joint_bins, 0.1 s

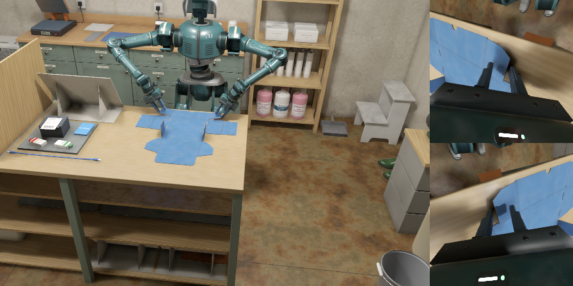R joints 85 65 -116 115 -80 42 -141, 367 -193 27, 0 50 -87, 1 87 50, 35. L joints 87 60 -118 115 99 -39 44, 371 165 26, -1 -50 -87, 0 87 -50, 35. Torso joints 439. Base. Camera 2370 313 1156, -83 -7 -56, -11 99 3

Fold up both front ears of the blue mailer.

130 127 129 130 127 129 133 82 133 126 125 131 128 128 133 82 127 128 128 128
